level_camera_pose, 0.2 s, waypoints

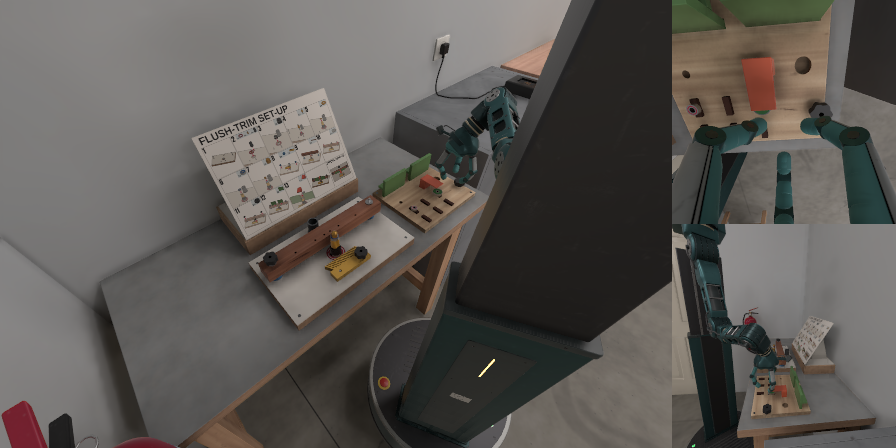R 355 628 803, -1 100 -1, 100 1 9, 46, tips 0 -32 153, 27 16 152, -27 16 152. Base. Camera 709, -3 72 69, 100 5 0
R589657451499600499600501509046t500500500i500500500m500500500 B500500500

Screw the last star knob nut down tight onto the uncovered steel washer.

R600663461500600500600500508047 B501500500
